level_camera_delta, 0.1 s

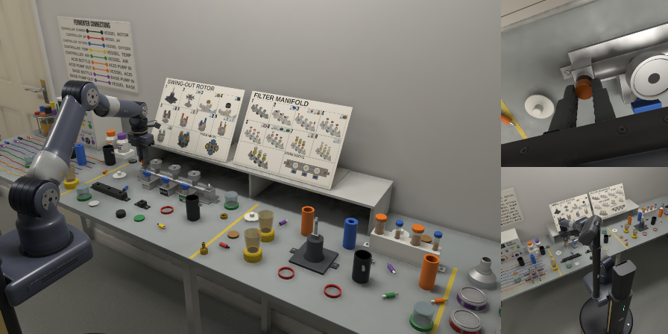R -471 762 1689, 0 100 0, 84 0 -54, 20. Base. Camera 853, 0 43 90, 100 1 0

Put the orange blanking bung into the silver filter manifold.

R500510499500500500490 B500500500
